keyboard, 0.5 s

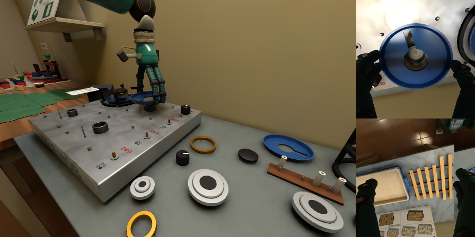R 399 -34 -308, 0 100 0, -71 0 71, 126, tips 0 -75 146, 12 74 147, -12 74 147. L -97 132 459, -1 100 0, -61 0 79, 115, tips 0 67 146, 12 -65 147, -12 -65 147. Base. Head 45 26. Camera 240, 0 44 90, 100 0 0

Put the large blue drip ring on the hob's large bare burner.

L> f23 x15
